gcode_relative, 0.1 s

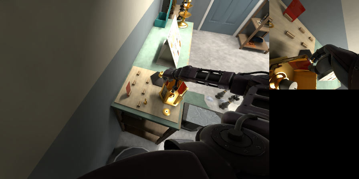R 489 -376 150, 16 -30 -94, 88 47 0, 15, tips 13 25 104, 20 53 105, 5 53 105, -9 34 55, -19 34 48. Base. Head -18 56. Camera 118 -26 719, 53 -17 -83, -31 -95 0

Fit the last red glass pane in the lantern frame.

G91 G1 X3.7 Y9.3 Z5.3 A1.6 B0.8 C1.5 S14.9
M100 (little) 0.9 -0.2 1.0
